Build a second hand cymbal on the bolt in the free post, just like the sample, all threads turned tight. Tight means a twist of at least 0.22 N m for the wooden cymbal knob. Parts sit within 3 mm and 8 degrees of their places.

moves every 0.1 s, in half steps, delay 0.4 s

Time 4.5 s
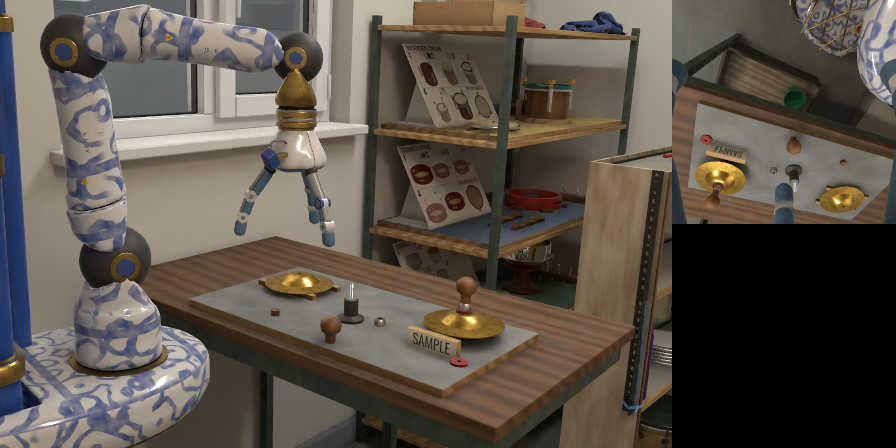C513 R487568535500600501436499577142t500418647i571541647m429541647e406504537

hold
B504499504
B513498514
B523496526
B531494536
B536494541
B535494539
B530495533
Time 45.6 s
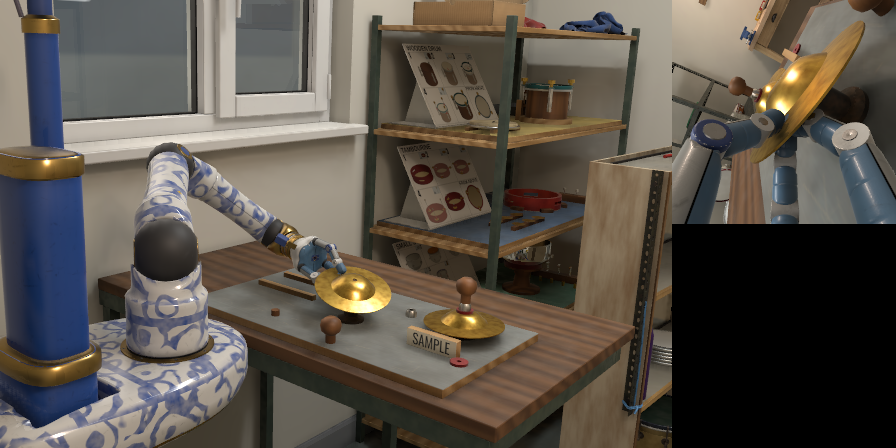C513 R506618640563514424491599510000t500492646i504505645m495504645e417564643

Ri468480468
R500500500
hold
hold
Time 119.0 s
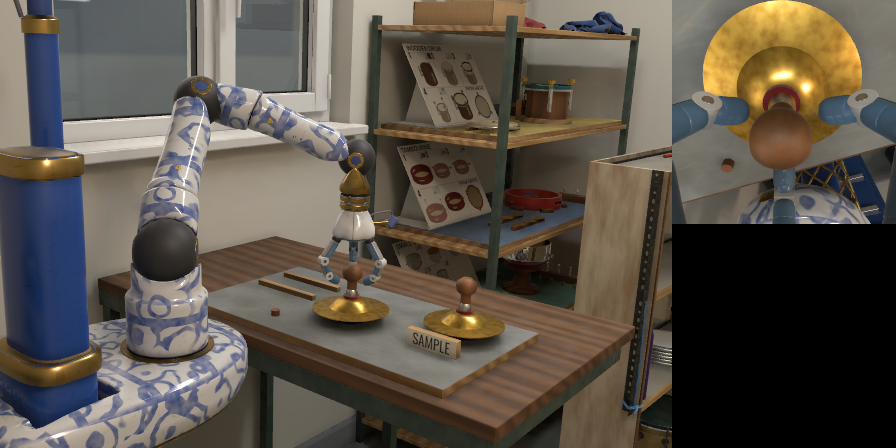C513 R512617626500600501494501400056t500465637i531518637m469518637e435528624

R500416500t500499500
R501412498e490484481
R501416498
R500436500
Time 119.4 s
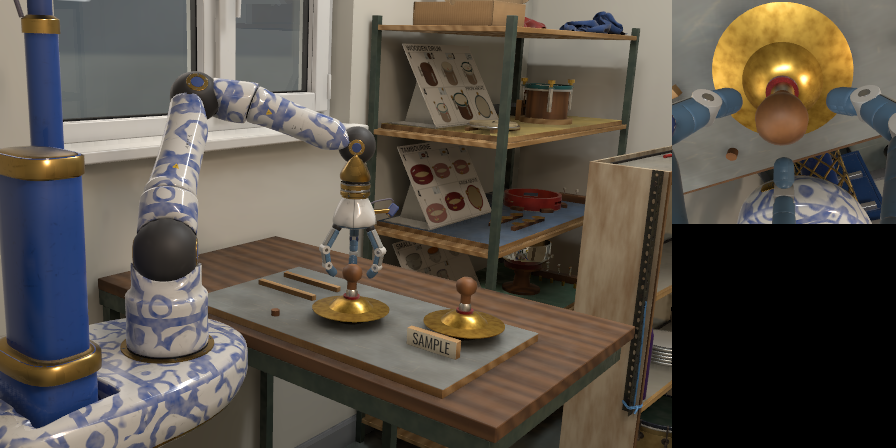C513 R512609626500600501494501400070t500458645i537521645m463521645e434526621

R500454500
R500476500
hold
hold
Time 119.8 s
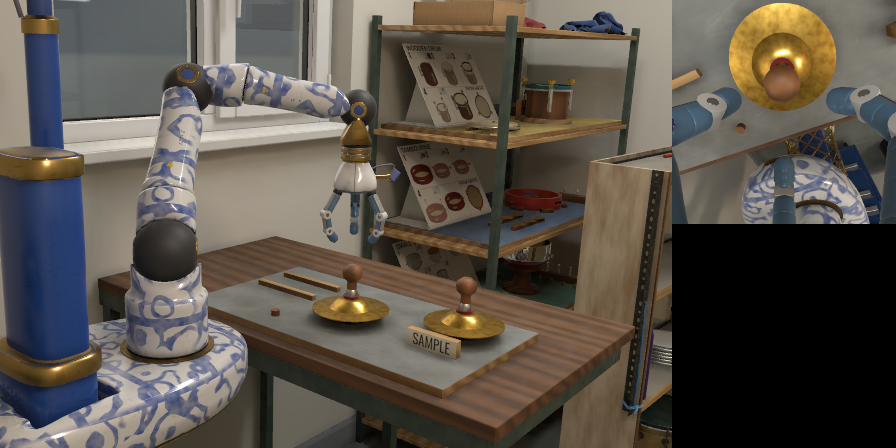C513 R512593626500600501494501400070t500457645i537521645m463522645e432522616

hold
hold
hold
hold
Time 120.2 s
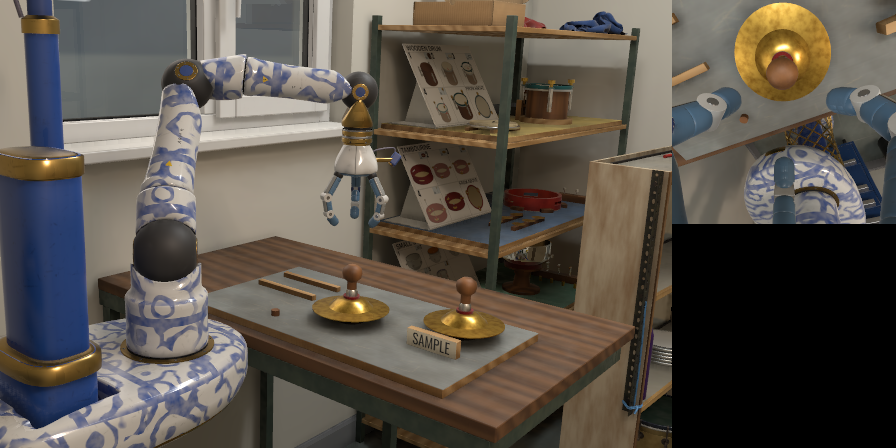C513 R512584626500600501494501400070t500457645i537521645m463522645e432520615

hold
hold
hold
hold
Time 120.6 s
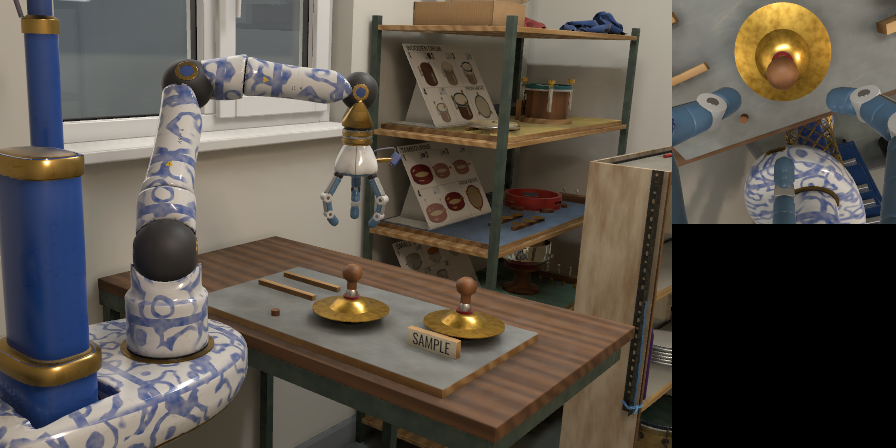C513 R512584626500600501494501400070t500457645i537521645m463522645e432520615

hold
hold
hold
hold
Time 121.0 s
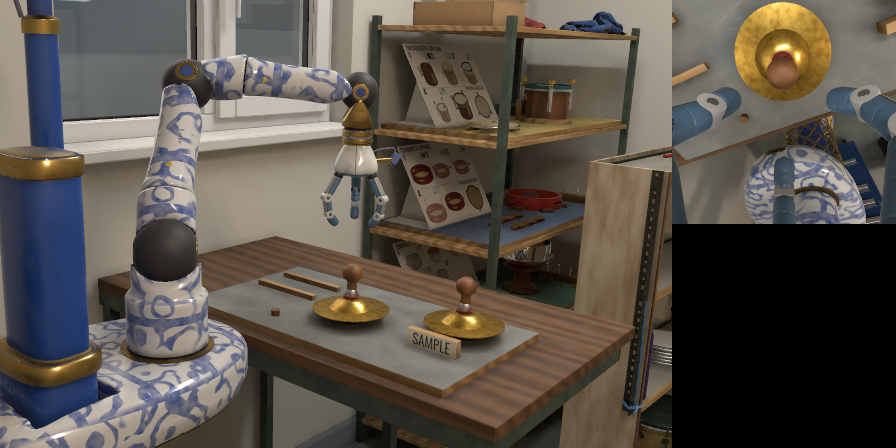C513 R512584626500600501494501400070t500457645i537521645m463522645e432521615

done
